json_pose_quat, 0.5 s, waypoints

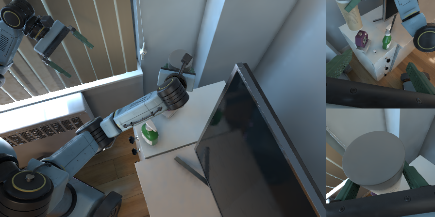R 577 -353 279, 78 21 -59, 26 -96 0, 77. L 428 -57 327, 3 -80 -60, -98 11 -19, 110. Camera 83 -503 1029, 40 16 -90, 44 -90 4
{"right": {"position": [0.577, -0.353, 0.279], "rotation": [0.058, -0.884, -0.119, -0.449], "gripper": 0.077}, "left": {"position": [0.428, -0.057, 0.327], "rotation": [0.273, 0.565, -0.692, 0.358], "gripper": 0.110}}

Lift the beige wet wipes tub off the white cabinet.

{"right": {"position": [0.512, -0.212, 0.272], "rotation": [0.180, -0.817, -0.354, -0.417], "gripper": 0.067}, "left": {"position": [0.467, -0.114, 0.374], "rotation": [0.290, 0.489, -0.793, 0.217]}}
